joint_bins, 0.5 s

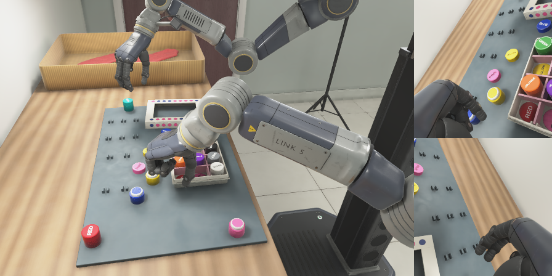R joints 16 56 -10 63 35 -91 -39, 642 -217 111, 0 0 -100, 77 64 0, 40, tips 15 19 124, 24 74 125, 6 74 125, -9 40 66, -21 39 59. L joints 47 67 -76 86 69 -65 -5, 565 159 75, -1 0 -100, -78 63 1, 24, tips 15 -20 124, 15 -74 125, 6 -44 73, -10 -40 66, -22 -39 60. Torso joints 519. Base. Camera 591 648 513, -15 -80 -57, -99 17 3

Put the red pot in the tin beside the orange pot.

128 127 128 128 128 128 128 105 128 128 128 128 128 128 128 128 128 128 128 128 128 128 128 91 146 148 30 151 141 81 63 128 128 128 128 128 128 128 128 128 128 128 128 128 128 128 129 128 128 128
